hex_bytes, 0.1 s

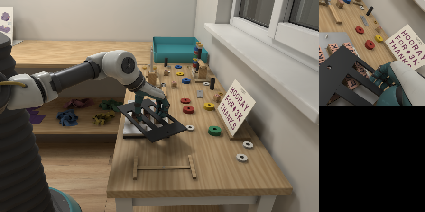R -25 400 698, -1 100 0, 83 0 56, 56, tips 15 11 124, 21 81 125, 4 82 125, -13 81 122, -27 78 109. Base. Camera 473, 1 46 89, 100 -2 0

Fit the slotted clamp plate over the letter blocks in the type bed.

91483A8098038009A7928800800800800800800800800800800800800800800800800800800
